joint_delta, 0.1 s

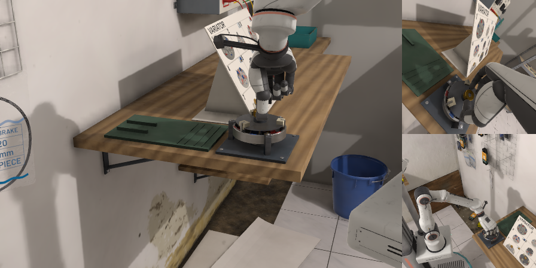R joints -12 0 130 -64 53 85, 524 -15 77, -2 0 -100, 61 -80 -1, 21, tips 24 37 154, 24 96 157, 9 62 106, -14 57 94, -31 55 84. Torso joints 491. Base. Camera -137 880 473, 65 -67 -37, -72 -69 -1

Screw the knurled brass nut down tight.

R559445559550300344495t500504501i500495500m500500500r500500500l501500500 B500500500
